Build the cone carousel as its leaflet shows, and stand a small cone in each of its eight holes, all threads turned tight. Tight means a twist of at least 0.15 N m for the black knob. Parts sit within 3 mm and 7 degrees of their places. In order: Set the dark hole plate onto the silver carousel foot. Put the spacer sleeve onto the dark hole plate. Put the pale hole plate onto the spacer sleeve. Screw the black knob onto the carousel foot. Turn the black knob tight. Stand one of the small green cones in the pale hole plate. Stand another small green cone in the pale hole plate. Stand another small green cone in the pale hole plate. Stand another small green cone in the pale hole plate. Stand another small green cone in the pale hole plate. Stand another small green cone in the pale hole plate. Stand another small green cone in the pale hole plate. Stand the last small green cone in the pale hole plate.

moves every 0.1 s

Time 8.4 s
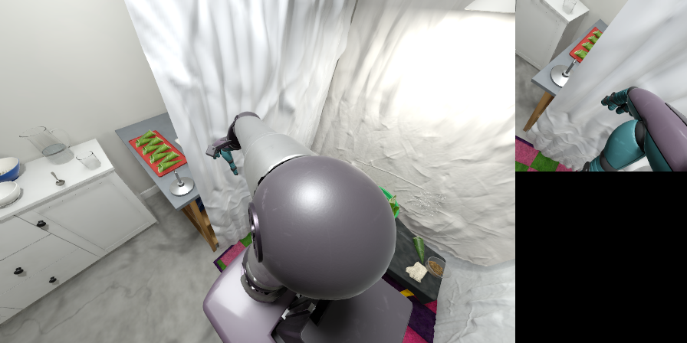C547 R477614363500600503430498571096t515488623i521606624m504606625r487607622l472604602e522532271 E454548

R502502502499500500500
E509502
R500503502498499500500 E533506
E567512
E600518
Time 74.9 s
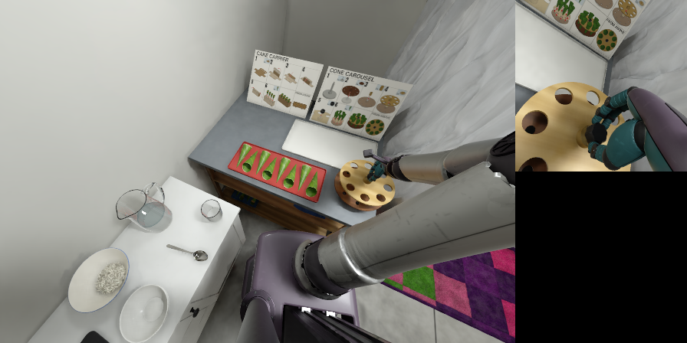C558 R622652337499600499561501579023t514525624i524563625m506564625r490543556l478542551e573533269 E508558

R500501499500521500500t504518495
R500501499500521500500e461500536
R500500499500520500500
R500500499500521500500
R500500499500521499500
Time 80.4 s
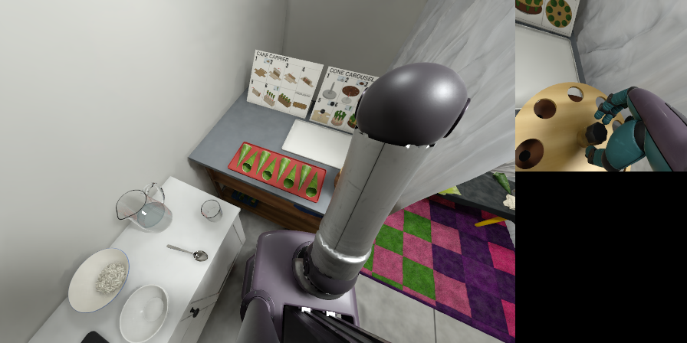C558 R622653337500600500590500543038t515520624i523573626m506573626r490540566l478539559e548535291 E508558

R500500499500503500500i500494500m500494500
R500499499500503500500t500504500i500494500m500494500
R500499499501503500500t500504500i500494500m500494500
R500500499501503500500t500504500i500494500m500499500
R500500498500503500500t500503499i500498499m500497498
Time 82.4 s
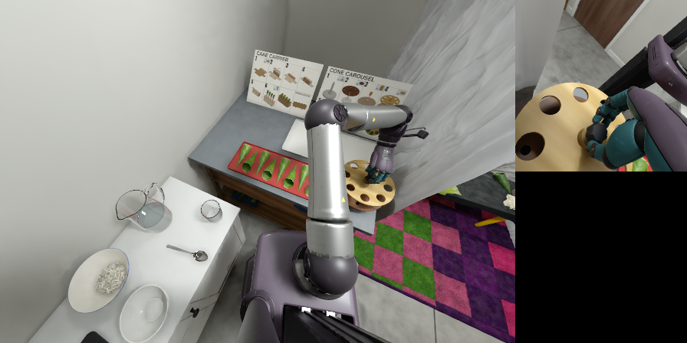C558 R622653336501600500471500404025t516526624i524565626m507567626r490542557l478542551e548576333 E508558

R499500499501517501500t500498500i500502500m500502500
Rt500496500i500504500m500504500
Rt500495500i500507500m500506500r500499502l500500501
Rm500504500r499501505l501499505
R501499499t500499500i500503500r499501505
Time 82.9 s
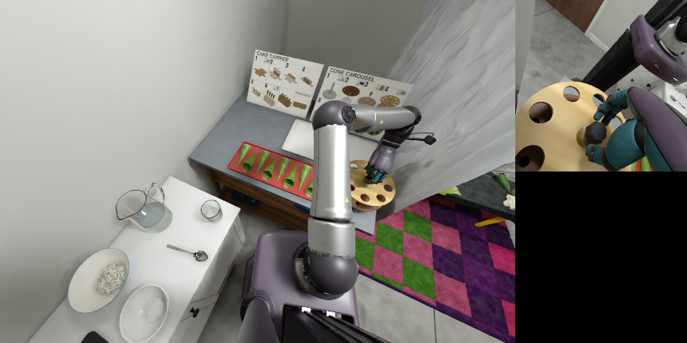C558 R621653336500600500457500410037t515521624i524573626m507573626r490540559l478540553e551577333 E508558

Rr500500503
R500499499500495500500r500500502l500500502
R500500499500475500500r500500502l500500502
R500500499500453500500r500500502
R499499499500437500500r500500502l500500502
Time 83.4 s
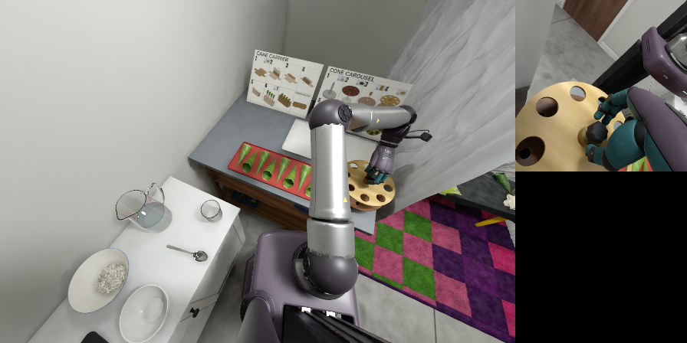C558 R622653336500600501477501403037t516521624i524573626m507573626r490541564l478539558e547575332 E508558

R499498499499430500500r500500502
R499498499499427499500
R500498499499427499500r500499501
R500499499499427499500l501500501
R500499499499427499500
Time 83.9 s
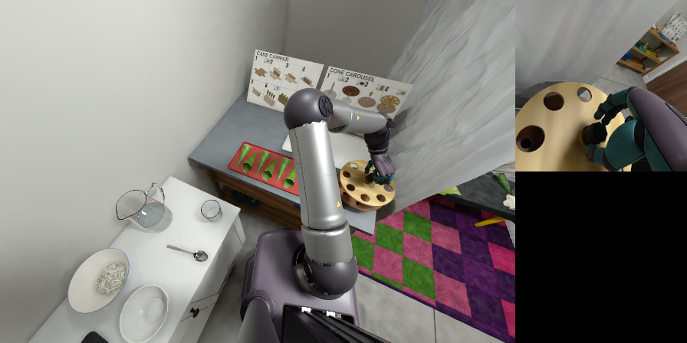C558 R622653336499600501570501428037t515521624i524573626m507573626r490540566l479539559e529561321 E508558

R499500499500427499500
R499500499500429499500
R499500499500437499500
R499500499501445499500
R499500500501453499500t500503500i500495499m500495499
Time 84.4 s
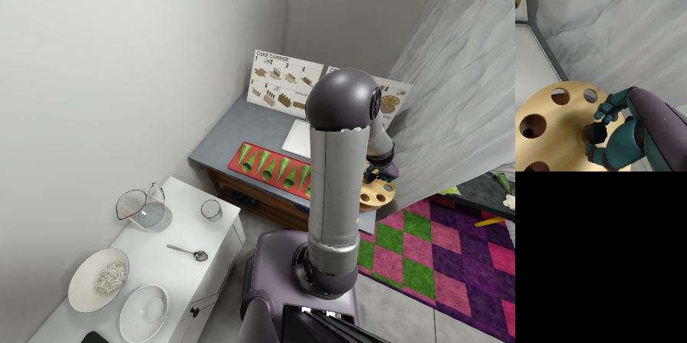C558 R622653337499600499600501507037t515521624i524573626m507573626r490540566l479539560e537541301 E508558

R500498499501466499500t500505500i500494500m500494500
R500497499501482499500i500494500m500494500
R500497499501494499500t499504500i500495500m500495500
R499499499501501500500t499499500i500494500m500494500
Rt500502500i499498500m500498499
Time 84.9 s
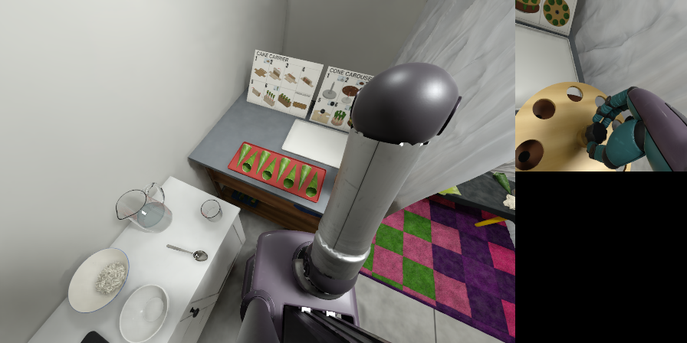C558 R622653337500600500591500541027t515525625i524566626m507567626r490540566l479539560e547536292 E508558

R500499499500503500500t501509498i499496499m499495498r500501498l500500498
R499499499500503500500t502516496i499494498m499493497r500500497
R500499499500505500500t502517495i499492497m499491496r500500497l500500497
R500500499500517501500t502518495i499491497m500489496r500500497
R500500499500533500500r500500497l501500498
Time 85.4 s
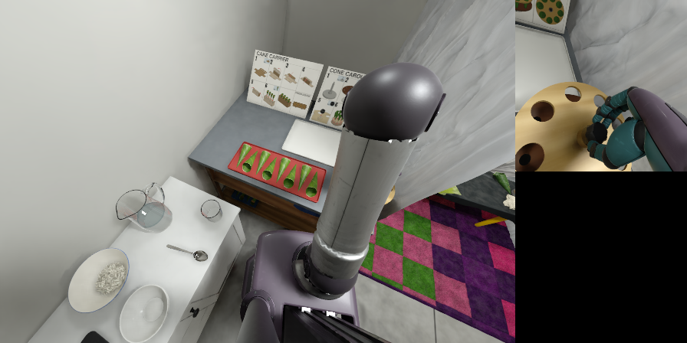C558 R622653337500600500594500534024t515527624i524565625m506566625r490540563l479540557e544537295 E508558

R500499499500548500500r500500497l501501498e448537548
R500499500500558499500i498491498m500491497r500500497l501501498
R500499500500565499500l500500498
R500499500500569499500r500501497l500500498
R500499499500570500500
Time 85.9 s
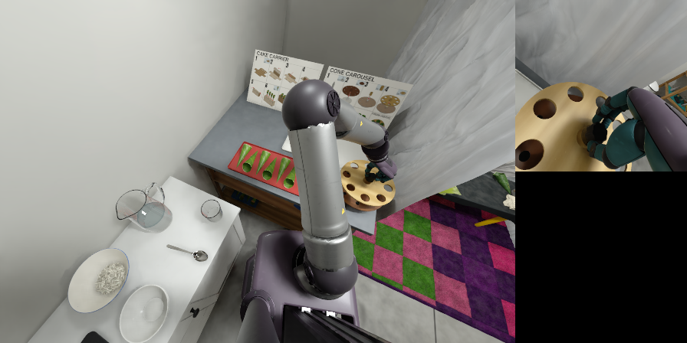C558 R622653337500600500594500466024t515526624i524565626m506566626r490540559l479540554e527555315 E508558

R500499499500570500500l500501498
R500500499500570501500
R500500499500570501500m499490496r499501499
R500500499500570501500
R500500499500570501500
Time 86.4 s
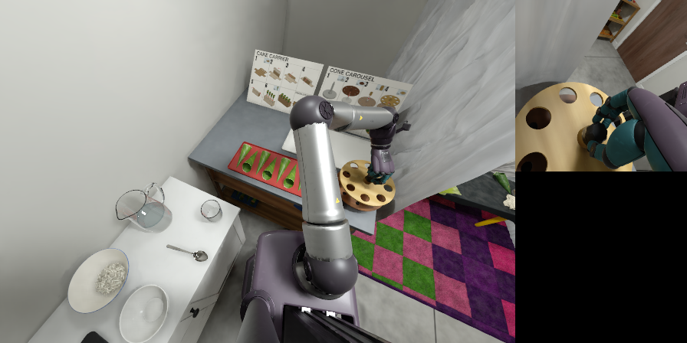C558 R622653336501600500514500401024t515527624i524565626m506566626r490542557l479541552e537573330 E508558

R500500499500563501500t501510498i499494499m500494498
R500500499500543501500t500502500i500499500m500499500
R500500499501523501500t500498500i500502500m500502500
R500500499501509501500t500497500i500504500m500504500
Rt500494500i500508500m500507500r500499502l500499501
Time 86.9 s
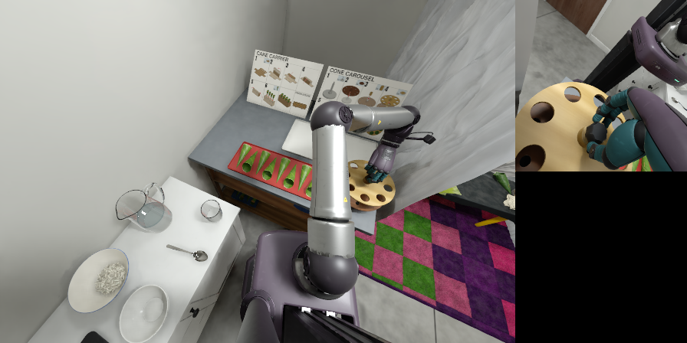C558 R622653336501600500458500409027t515525624i524567626m506567626r490542557l479541552e551578333 E508558

R500499499i499507500m500506500r501498503l500499504
Rt500498500i500503499m500503499r500499506l500499503
R500499499r500500504
R500499499500498500500r500500503l501498503
R500500499500481500500r500500502
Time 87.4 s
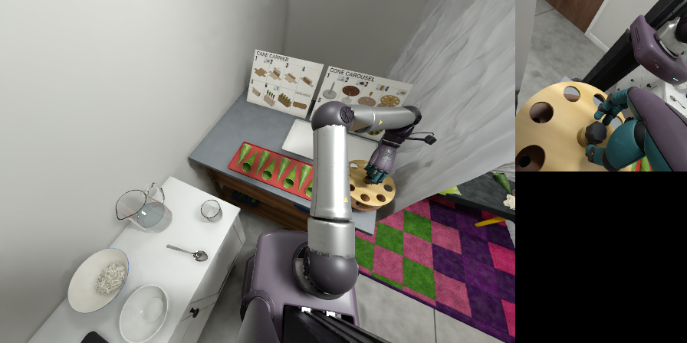C558 R622653337500600500457500410037t515521624i524573625m506573625r490540562l478539556e551578333 E508558

R500500499500459500500r500500502
R499499499500441500500r500500502l500500502
R499498499500432500500r500500502
R499498499499428500500
R500499499499427499500l500501501
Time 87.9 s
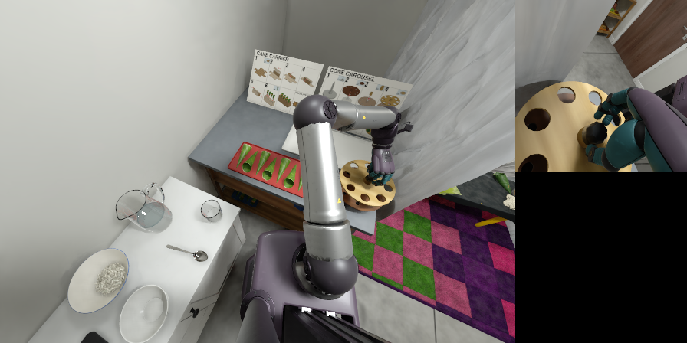C558 R622653336499600501529501404037t515521624i524573625m506573625r490540566l479538559e535569328 E508558

R500499499499427499500
R499499499499427499500
R499500499500427499500
R499500499500428499500
R499500499500434499500
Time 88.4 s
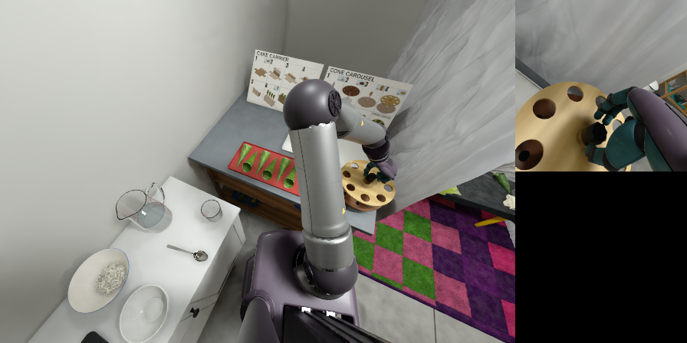C558 R622653336499600500597501476037t515521624i524573625m506573625r490540566l479539560e529550311 E508558

R499500499500443499500
R499500500501450499500
R500499500501462499500t500505500i500496500m501496500
R500497500
R500497500501491499500t500505500i500496500m500496500
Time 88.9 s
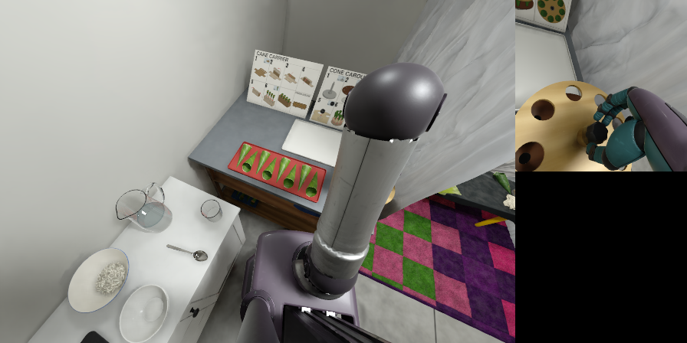C558 R622653337500600499593501538033t515523624i524571625m506571625r490540566l479539560e546536293 E508558

R499498499501499500500t500499500i500496500m500496500
R500499499501502500500t500499500i500496500m500496500
R501499499501503500500i500496500m500498500
R500500499500504500500i500498500m500501500
R500500499500504500500t500507499i499498500m500497499
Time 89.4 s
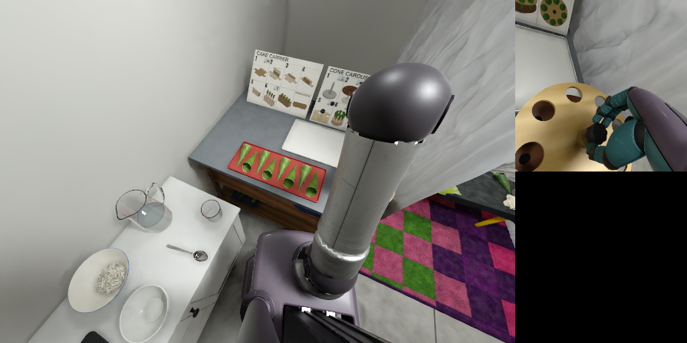C558 R622653337500600500592500539028t515523625i524566625m506568625r490540566l479539560e546536293 E508558

R499501498500512500500t501513497i499496499m500494498r500500497l501500497
R500500498500528501500t500510498i499497499m500495499
R500500498500543500500t500510498i499496499r500500497
R500499499500556500500t500511497i499494498m499494498r500500497l501500497e447546553
R500499499500563499500t500513496m499493497r500500497
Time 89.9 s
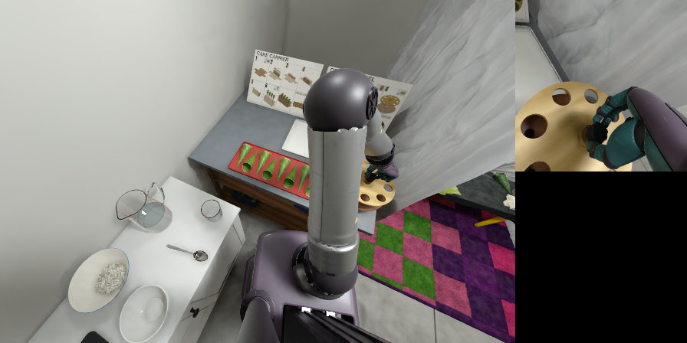C558 R622653337499600500600501500025t515526624i524566625m507567625r490540562l479539556e532545306 E508558

R500499499500568499500t501514496i499493498m499492497r500500497l500500498
R500499499500569500500t501515496i499493498r500500497l500500498
R500499499500570500500l500500498
R500499499500570501500r500501498l500501498
R499500499500570501500
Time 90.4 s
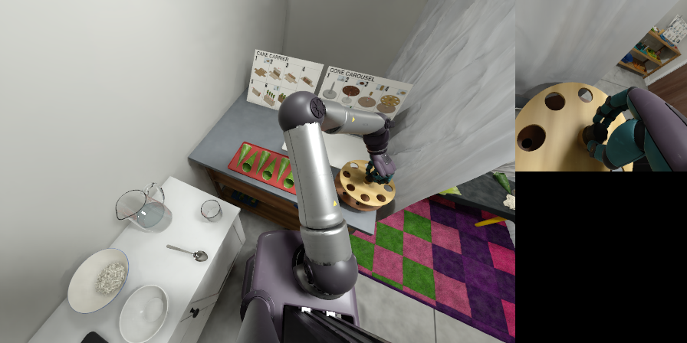C558 R622653336501600501563500423024t515527624i524566625m506567625r491540558l479539553e529567325 E508558

R499500499500569501500
R499500499500569501500r499501499l500501499
R499500499500566502500t500511497i499495498m500494498
R499499499500549502500t500504499i500498499m500498499r500501500
R499499499500528502500t500499500i500501500m500501500r501499501l500499501
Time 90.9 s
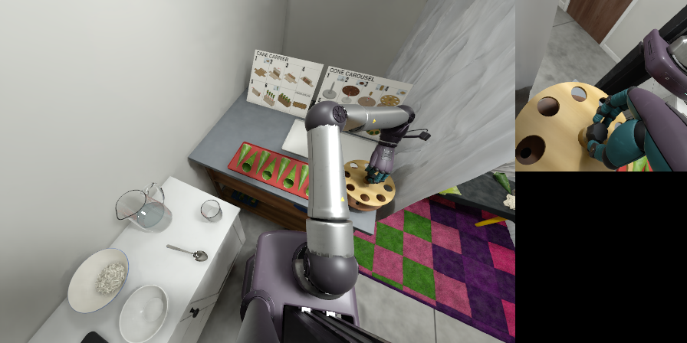C558 R622653336501600500472500404025t516527624i524566625m506567625r490541557l478541551e548578333 E508558

Rt500497500i500503500m500503500
Rt500496500i500504500m500504500
hold
Ri500502500r500500501l501500501
Ri500502500m500501500r499500503l500500502
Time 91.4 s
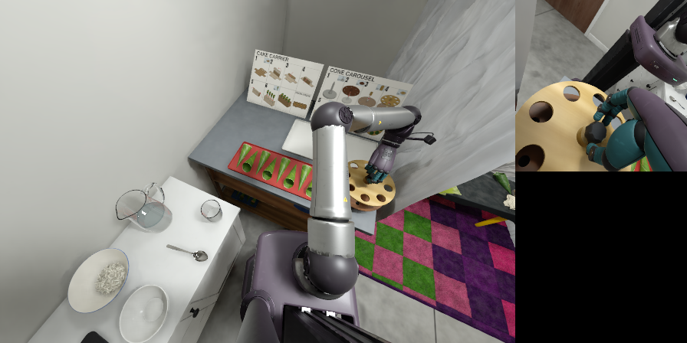C558 R621653337499600500457500410034t515522624i524571625m506572625r491540558l478540552e551579333 E508558

Rt500499500r499499504l500499505
R500500499500488499500m500501500r499500506
R500500499500466499500r500501504l501500504
R500499499500446500500r500501503
R499499499500433500500r500500502l500500502
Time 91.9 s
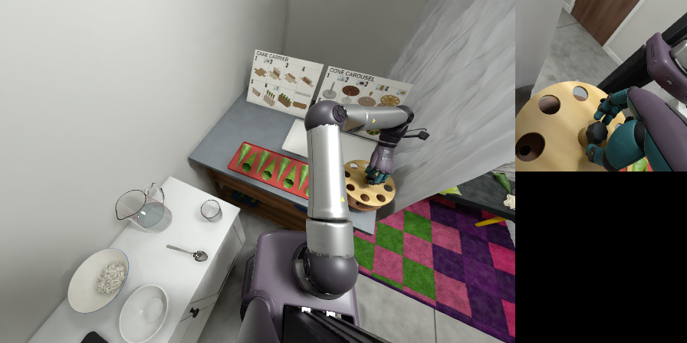C558 R622653336500600500484500401036t515521624i524572625m506573625r490540565l479539558e544576332 E508558

R499498499500429500500l500500501
R499498500499427499500
R500498500499427499500
R500499500499426499500
R500500499500426499500
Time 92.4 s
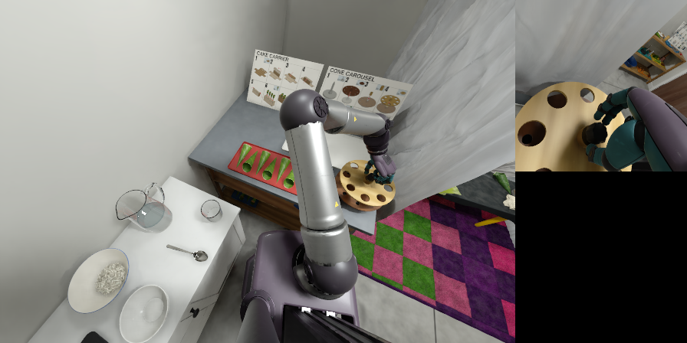C558 R622653336499600500575501434036t515521624i524572625m506573625r490540566l479539559e527561321 E508558

R499500499500426499500
R499500499500432499500
R499500499500441499500
R499500499501450499500
R499499500501458499500t500504500i499497500m500495500
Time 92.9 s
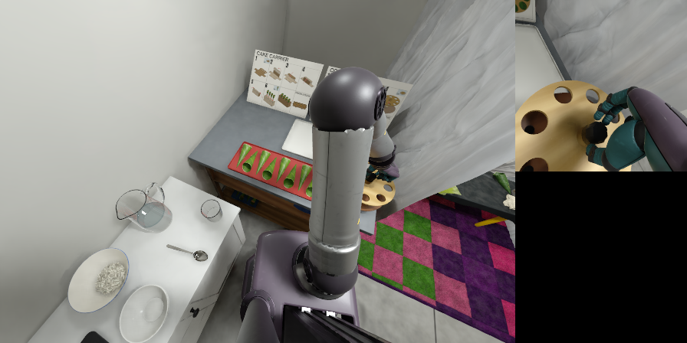C558 R622653336499600499598501519036t515521624i524572625m506573625r490540566l479539559e538541300 E508558

R500497500501472499500
R500497500501486499500m500495500
R500498500501497500500t500503500i500497500m500495500
R499499499501501500500t500498500m500495500
R500499499501503500500i500497501m500501500
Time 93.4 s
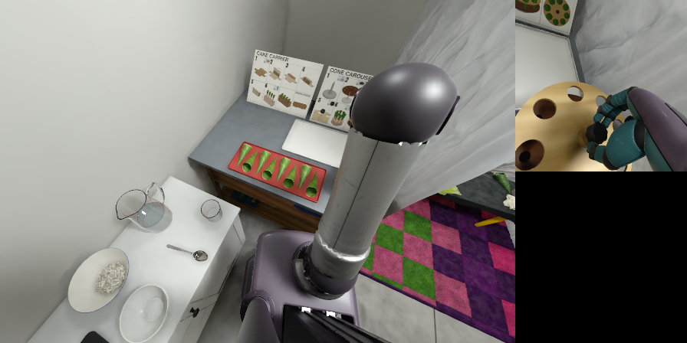C558 R622653337500600500591500542028t515525624i523568625m506567626r490540566l479539559e547536292 E508558

R500499499500503500500i500497501m500501500
R500500499500503500500i500496500
R500500499500507500500t500503500i500499499m500497499
R500501498500522500500t500510498i499496498m500494498r500501498l500500498
R499500498500538500500t501516497i499493498m500491497r500500497
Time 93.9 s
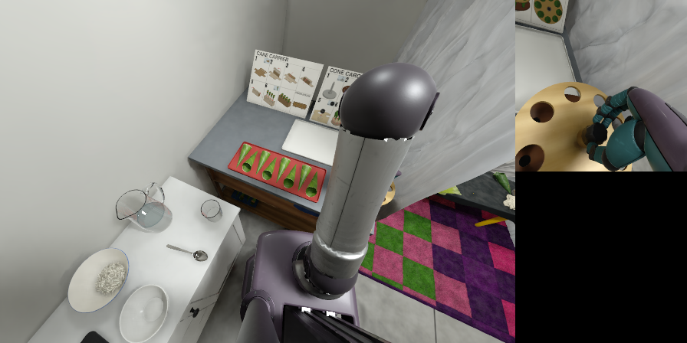C558 R622653337500600500595500532026t515525624i524566625m506566625r490540565l479539559e542538296 E508558

R499499499500552500500t501510498i499495499m500494498r500500497l501500497
R499498499500561500500t500511498i499494499r500500497e450552555
R500498500500566499500t500512497i499492498m500493498r500500497l501501498
R500499500500568499500t500514496m500492497r500500497l500500498
R500499500500569500500t501514496r500500497l500500498
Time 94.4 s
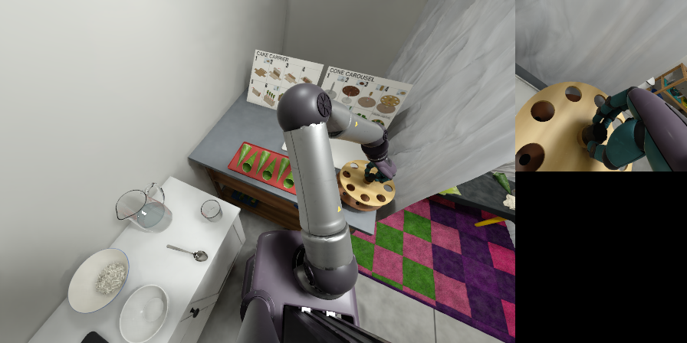C558 R622653336500600500592501461024t515526624i524565625m506566625r490540561l479540555e525558317 E508558

R500499499500570500500l500500498
R500499499500570501500m499492497r500501497l500501498
R500500499500570501500
R500500499500570501500
R500500499500569501500t502513497r500501499l500501499
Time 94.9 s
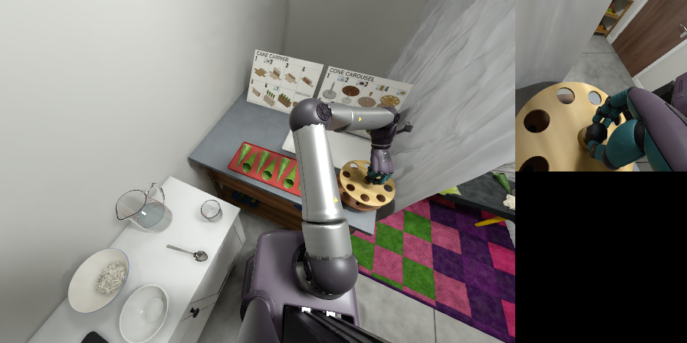C558 R622653336501600500507500400024t515526624i524565625m506566625r490541557l479541552e538576332 E508558

R500499499500556501500t501506499i499496499m500496499
R500499499501536501500t499500500i500501500m500501500r500500501l500500501
R500499499501517501500t500498500i500503500m500503500r500499501l500499501
Rt500496500i500504500m500504500
Rt500496500i500504500m500504500
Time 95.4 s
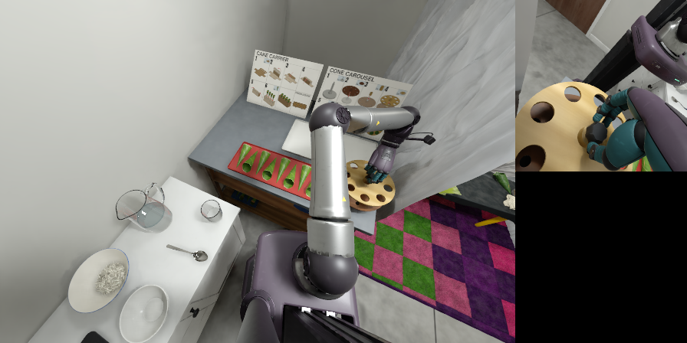C558 R622653336501600500458500409029t515524624i524568625m506568625r490541558l478541553e550580334 E508558

Rt500498500i500504500m500504500
Rt500499500r500500502l501499502
R500500499r500500506l501498503
R500500499500495500500l501499505
R500500499500475500500t500499500l500500504
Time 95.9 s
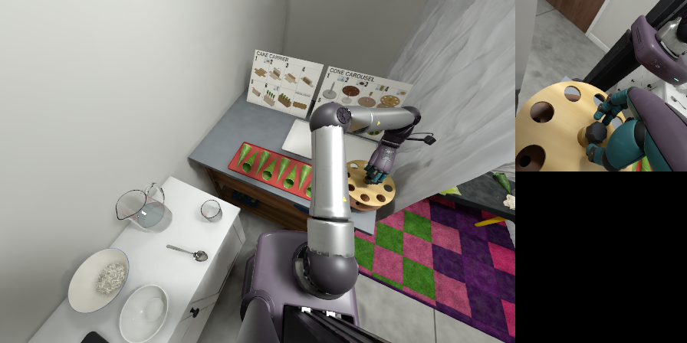C558 R622653336500600500458500409036t515522624i524572625m506573625r491540562l479539555e550579334 E508558

R500499499500453500500r500500502
R499499499500437500500r500500502l500500502
R499498499499430500500
R499498499499428499500
R500499500499427499500
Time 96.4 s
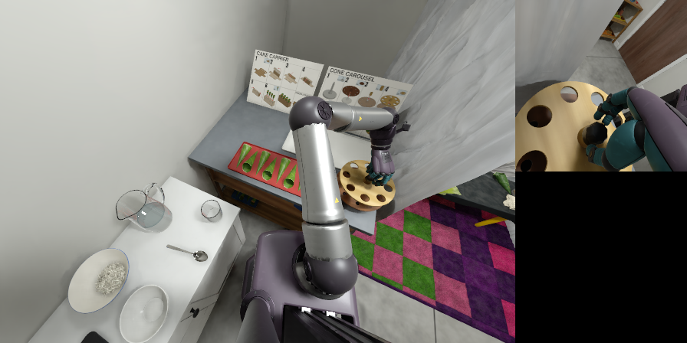C558 R622653336499600501535501407037t515521624i524573625m506573625r491541566l479539559e533571328 E508558

R499499500499426499500
R499499499499426499500
R499499499500426499500
R499500499500429499500
R500500499500438499500
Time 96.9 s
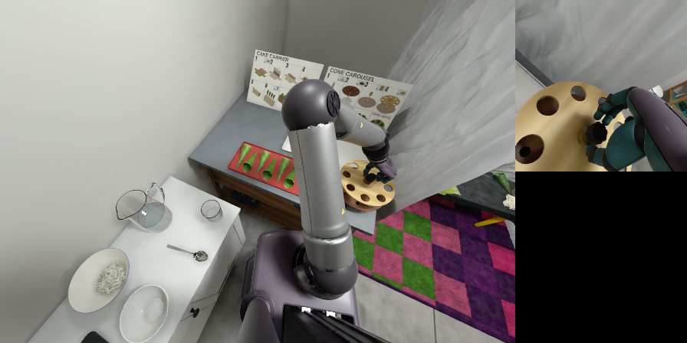C558 R622653337499600500598501482037t515521624i524573625m506573625r490541566l479539559e529550310 E508558

R500500499501447499500
R500500499501454499500i500499500m500499500
R500498499501465499500t500504500i500495500m500495500
R500497499501480499500
R500497500501493499500i500495500m500495500
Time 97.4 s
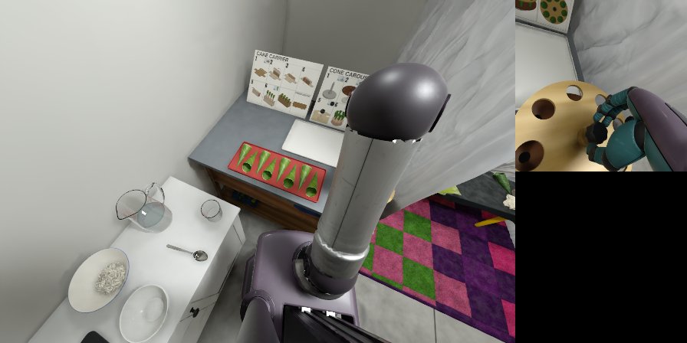C558 R622653337500600499591501541030t515523624i524569625m506569625r490541566l479539559e547536293 E508558

Rt500503500i500495500m500495500
R500499499500502500500t500499500i500495500m500495500
R500499499500503500500t500501500i499499500m500499500
R499500499500504500500t501508499i499497499m500497498r500500499l500500499
R499500499500504500500t502515497i499495498m500494497r500500497l501500497e491504507
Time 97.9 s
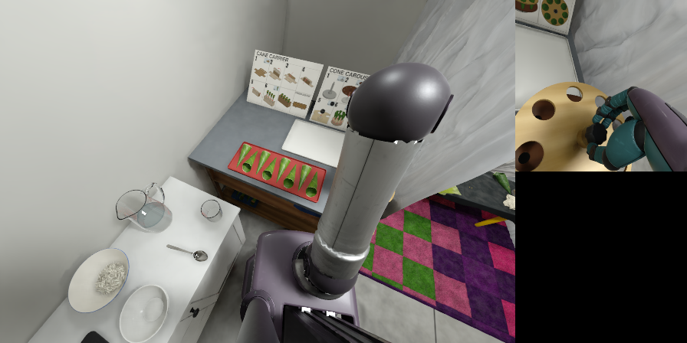C558 R622653337500600500592500540027t515524624i524566626m506567626r490541565l479539559e546537293 E508558

R499500498500513500500t502517496i499492498m500492497
R500500498500527501500t502515496i499492498m500491497r499500497l501501497
R500500499500541500500t501516496i498491498m500490497r499500497l501500497
R500499499500554500500l500500498
R500499499500562499500r500501497l500500498e451559556
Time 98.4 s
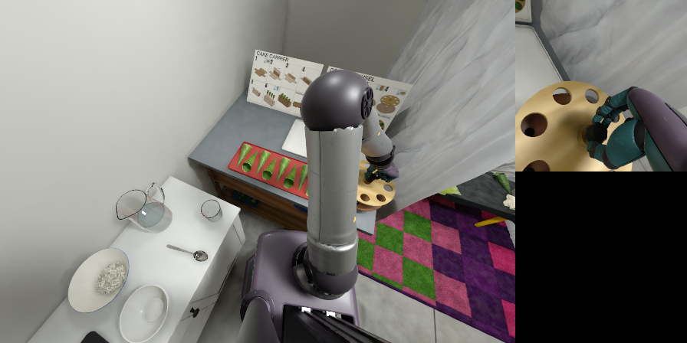C558 R622653337499600500600501502024t515526624i524565626m506566625r490540561l479539555e531546307 E508558

R500499499500567499500
R500499499500569499500r500501497l500501498
R499500499500570500500
R499500499500570500500
R499500499500570501500r500501498l500501499
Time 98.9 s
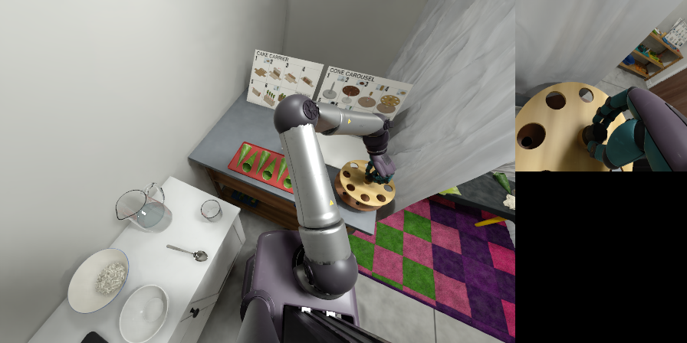C558 R622653336501600501558500418024t515526624i524565626m506566626r490541557l478540552e526569326 E508558

R499500499500570501500
R500500499500570501500
R499500499500568501500t501513497i499493498m500492497r500501500
R499500499500551501500t500505499i500497499m500497499
R499500499501530502500t500499500i500501500m500501500r500499500
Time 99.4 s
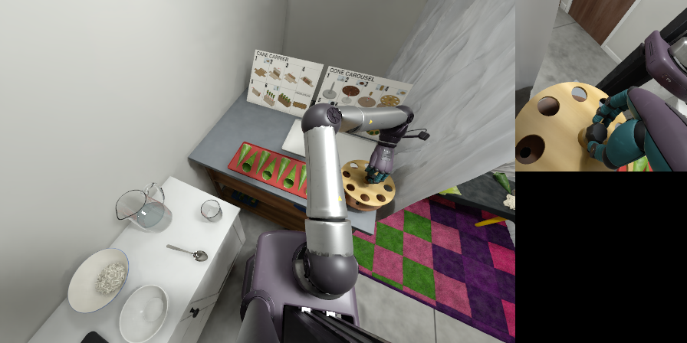C558 R622653336501600499467500405025t515526624i524565626m507566626r490543556l478541551e547581335 E508558

R500500500501513501500t500497500i500503500m500503500r500499500
Rt500495500i499505500m500505500
Rt500494500i499507500m500506500r500499502l500499502
Rt500497500i500505500m500504500r500499506l501498505
Ri500502500l500499504
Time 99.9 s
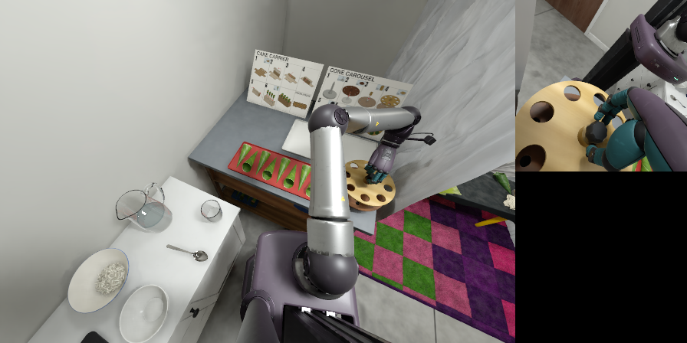C558 R622653337500600500457500410038t515520624i523573626m507573626r490541559l478540554e550581335 E508558

R500499498t500501500m500500499
R500499498500489500500r500500502l500500502
R500499499500468500500r500500502
R499499499500447500500r500500502e455488494
R499499499500434500500r500500502l501500502
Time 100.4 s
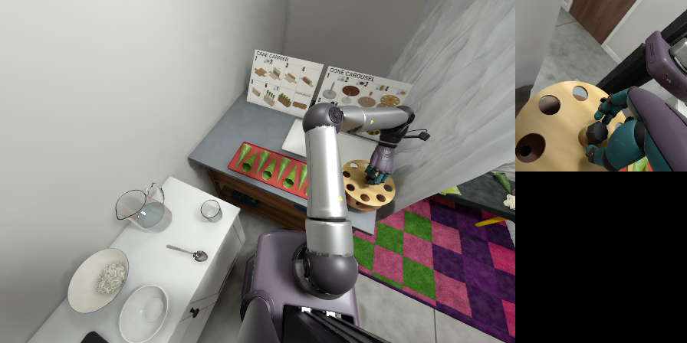C558 R622653336500600500474500403037t515521624i523573626m507573625r490541564l478539557e543579334 E508558

R499498499499428500500r500500502
R500498499499427499500
R500498499499426499500l500500501
R499499499499426499500
R499499499499426499500
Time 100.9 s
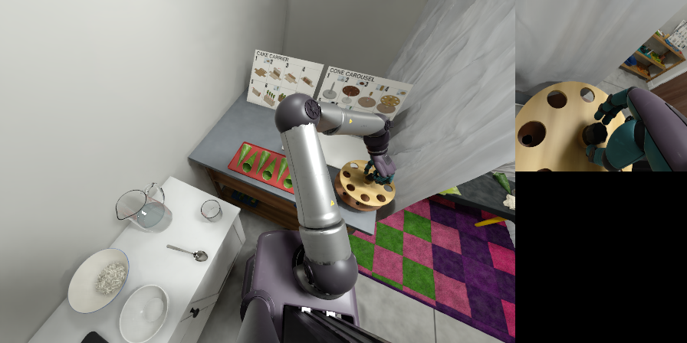C558 R622653336499600501567501426037t515521624i523573626m507573625r490541566l479539559e525565323 E508558

R499500499500427499500
R500500499500431499500
R500500499501441499500
R499500499501451499500
R499499499501458499500t500502500i500497499m500498500
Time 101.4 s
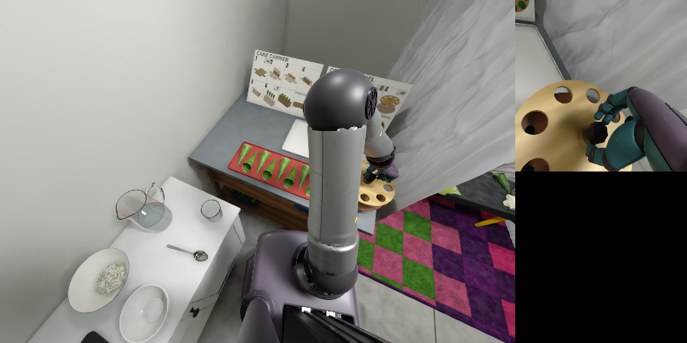C558 R622654337499600499598502518037t515521624i523573626m507573625r490541566l479539560e536542302 E508558

R500498499501469499500t500505500i500494499m500496500
Ri500495500m500496500
R500497500501494499500t500504500i500497500m500496500
R500498500501501499500t500504500i500496500m500496500
R499499500501503500500t500499500i500495500m500496500
